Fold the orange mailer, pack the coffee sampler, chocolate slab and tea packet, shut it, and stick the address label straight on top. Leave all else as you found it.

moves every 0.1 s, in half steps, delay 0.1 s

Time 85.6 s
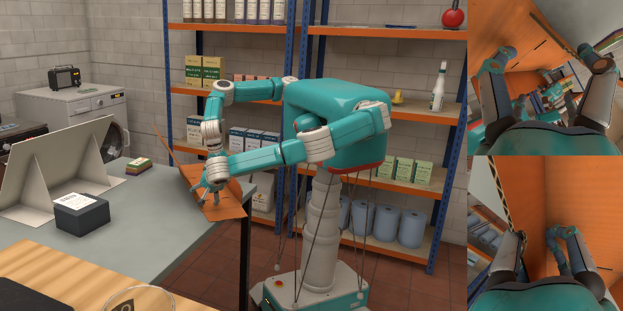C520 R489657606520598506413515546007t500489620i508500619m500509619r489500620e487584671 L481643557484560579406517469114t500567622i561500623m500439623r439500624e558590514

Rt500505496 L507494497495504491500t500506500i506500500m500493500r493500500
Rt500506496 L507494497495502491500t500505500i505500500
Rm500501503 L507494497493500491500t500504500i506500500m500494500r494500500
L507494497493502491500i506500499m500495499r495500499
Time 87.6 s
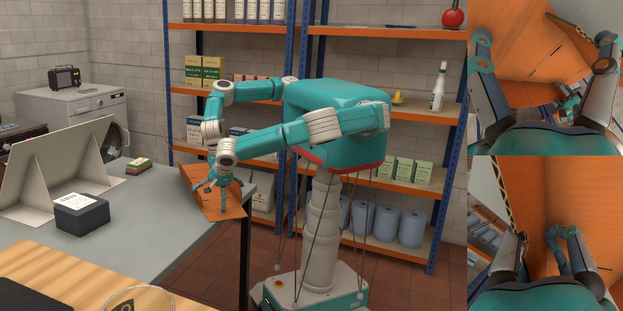C520 R489657606520598506413515546007t500489619i509500619m500509619r489500619e487584671 L486646557483582554405500470126t500584615i588500614m500412613r413500614e560576512

Rm500504504r507500497 L500508500
Ri501500502 Lt500500501
Rm500504505
Ri502500502
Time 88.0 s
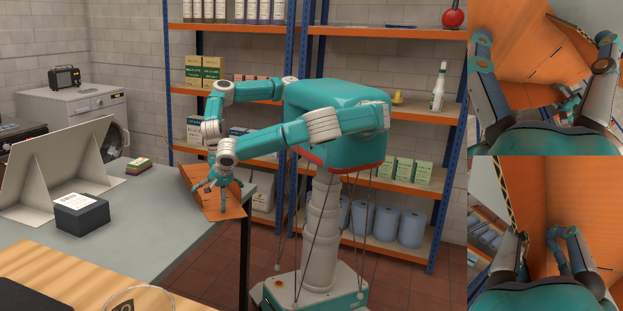C520 R489657606520598506413515546006t500489619i509500619m500509619r489500620e487584671 L486647557482583553405500469126t500585615i587500614m500412613r413500614e560576512

Rt500507496 L500504500
L500498500t500499500
R506518499 L500496500t500500499
R505518491 L498496500504498501500
R505518481m500505505 L496496497t500501500
R502518474 L495498495500496500500
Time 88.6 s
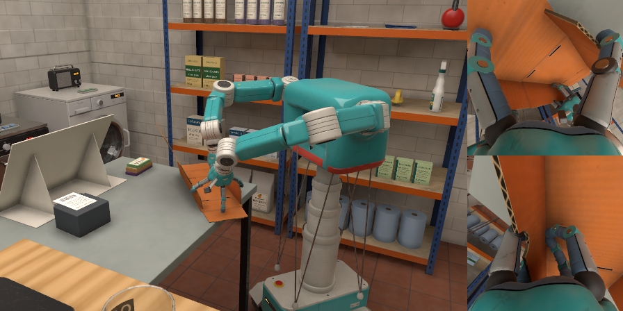C520 R489657605520598507413515546006t500489619i508500619m500509619r489500620e487584670 L486646557482582554405500469126t500586614i588500614m500412613r413500614e560576512

R501518478t500508496 L496502497
Rr506500496 L498506502
L500510502
L500508500
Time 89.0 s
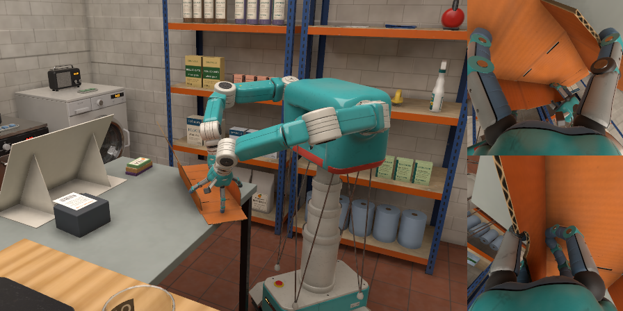C520 R489657602520598507413515546006t500490620i508500619m500509619r489500620e489585666 L485647557481582554406500467126t500588614i588500613m500412613r413500614e560576512

R503518496t500507495m500506505
Rr507500496
hold
R505508497t500501497i511500503m500515506r500500498
R505488497t500496499i516500504m500520506r496500499 Lt500499500
R506464501t500493501i519500505m500523507r493500501
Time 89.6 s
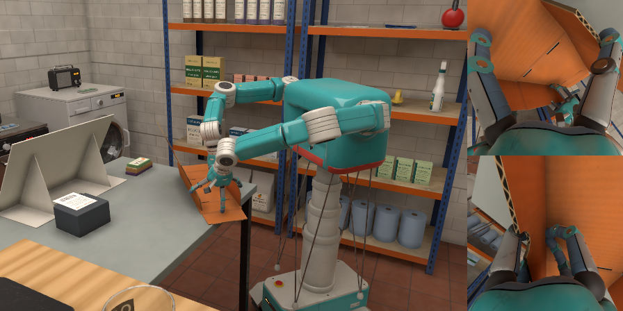C520 R489657602520598507413515546007t500489619i509500619m500510619r489500620e489585666 L485647557481583553406500467126t500588614i588500613m500412613r413500614e560576512

R507440507t500491503i512500503m500521505r490500503
R508424511t500492504i502500501m500503500r492500504
R508416517498498500500m500494497r494500503e494446525 Lt500499501e500510498
R503424523496494499500t500497502i497500499m500492497
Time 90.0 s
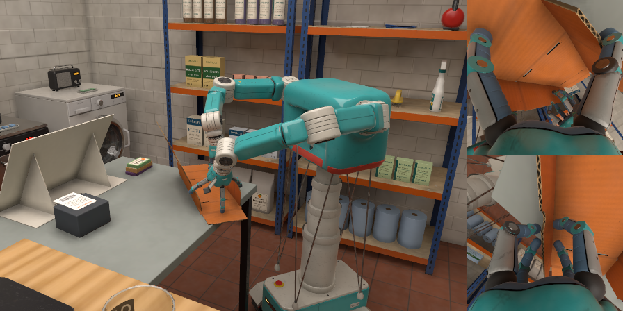C520 R490646603521598507413515546038t500481621i526500624m500531626r481500621e488579669 L485647557481583553406500467126t500587613i588500613m500412613r413500614e560575513

R492446527491488503500m500495498
R481468535483478506500
R467480546476466509500 Lm500501501
R459486555470460510500m500499500
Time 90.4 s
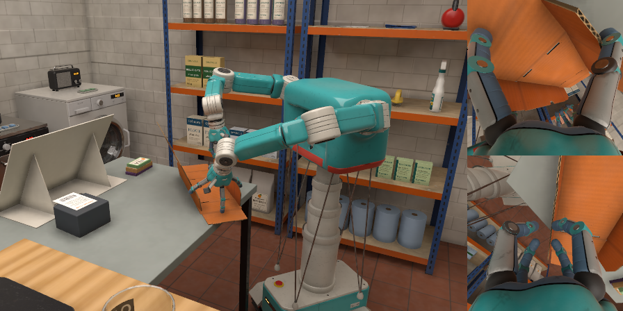C520 R489634609518598502408516537033t500478623i523500623m500524623r478500623e486571679 L485647557481583553406500467126t500588614i588500614m500412613r413500614e560575513

R455486558468456511500
R452486562466454511500
R452486562466454511500
R452486562466454511500e512512595
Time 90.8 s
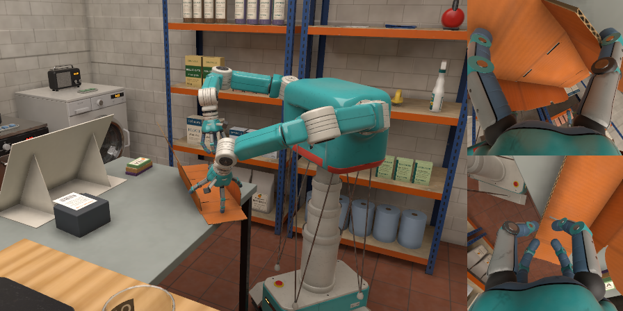C520 R479631621512598483401513502032t500478623i523500623m500523623r478500623e484572700 L485647557481583553406500467126t500588614i588500613m500412613r413500614e560575513

R453486558468456511500e517512588
R465490543476466511500e515514563
R483494522487482506500e508508529
hold
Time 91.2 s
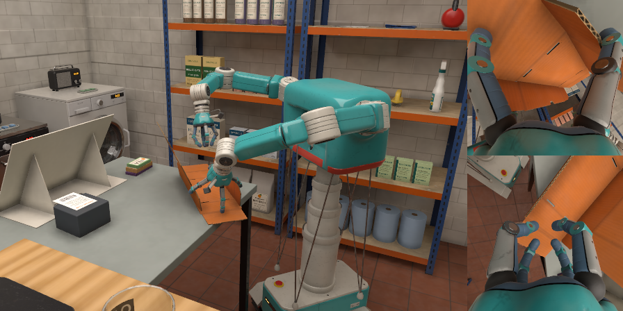C520 R470628632512593466404501470032t500478623i523500623m500523623r478500623e488575719 L485647557481583553406500467126t500588613i588500613m500412613r413500614e560576513

hold
hold
Lm500502502
hold
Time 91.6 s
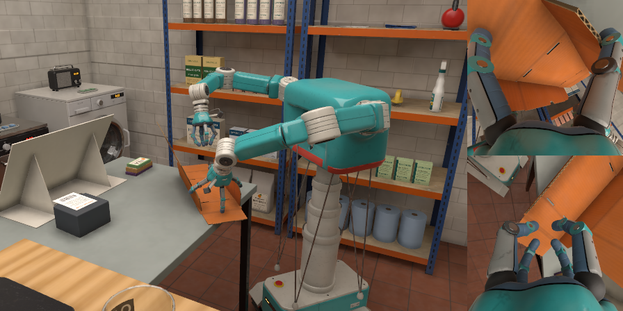C520 R469628633512593464405500468032t500478623i523500623m500523623r478500623e488575720 L485647557481583553406500467126t500588614i588500613m500412613r413500614e560575513

R500500498
Lt500498501i500500501
hold
Lm500503501
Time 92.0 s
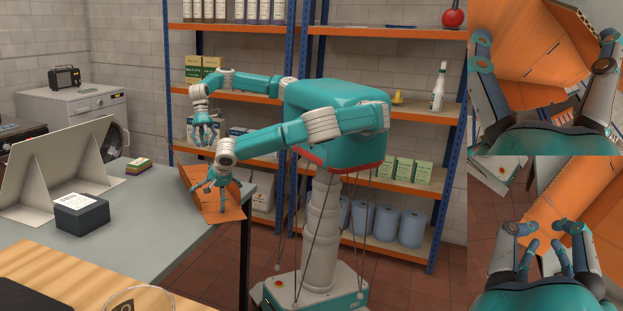C520 R469628633512593464405500468032t500478623i523500623m500523623r478500623e488575719 L485647557482583553406500467126t500587614i588500614m500412614r413500614e560576513

hold
hold
Rt500499500r499500500 Li500500499
Rt500489503i511500503m500511503r489500503 Lm500501500
Rt500461503i539500503m500539503r461500503
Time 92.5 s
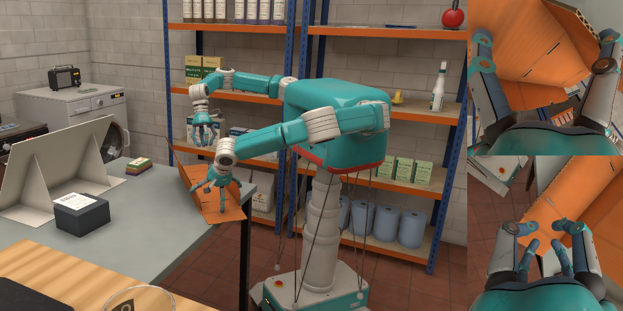C520 R469629633512593464405500468033t500477623i523500623m500523623r477500623e488575719 L485647557482583553406500467126t500587614i587500614m500414614r413500614e560575513

Rt500438491i563500491m500563491r437500491
Rt500435475i567500474m500567474r432500474 Lm500500501
Rt500456474i548500472m500548472r452500472
Rt500478481
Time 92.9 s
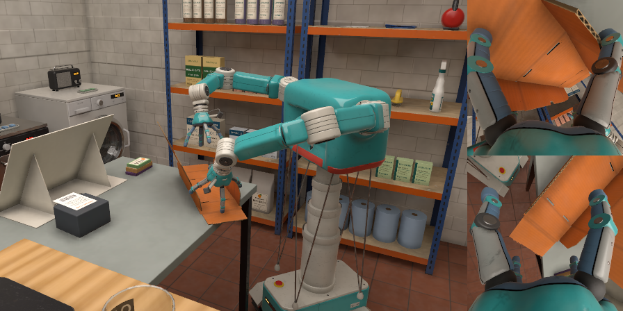C520 R469628633512593464405500468126t500409612i589500614m500589614r410500613e488575719 L485647557481583553406500467126t500587614i588500613m500413614r413500614e560575513

Rr491500490 Lm500501501
hold
R498500500t500501501i496500504m500496504r500500501
R489514490t500510508i495500505m500495505r509500508
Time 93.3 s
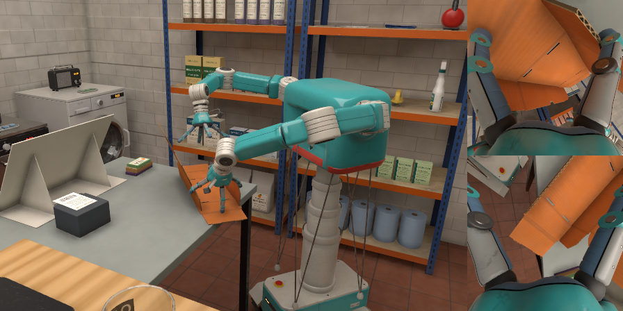C520 R469628633512593464405500468126t500397601i604500601m500604601r397500601e488575719 L485647557481583553406500467126t500587614i588500613m500412614r413500614e560576513

R479530479i494500506m500493507r505500505
R474538472i495500504m500495504r505500504
R472540470t500491492i505500495m500505495r502500502
R478546472t500487488i509500491m500509491r502500502
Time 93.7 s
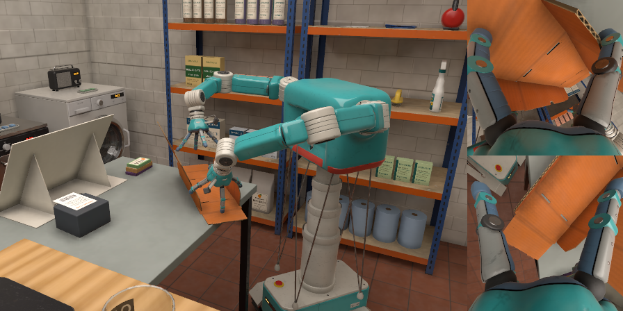C520 R464635628512593464405500468126t500408612i594500611m500593611r404500608e486579715 L485647557481583553406500467126t500587614i588500613m500412614r413500614e560576513

R485552478t500499497i500500499m500501499r502500501
R492554485t500502500i500500499m500501499
R500550490t500506503i495500503m500495503r504500502 Li500500501
R503530494t500511508i489500508m500491506r512500508 Lt500500502
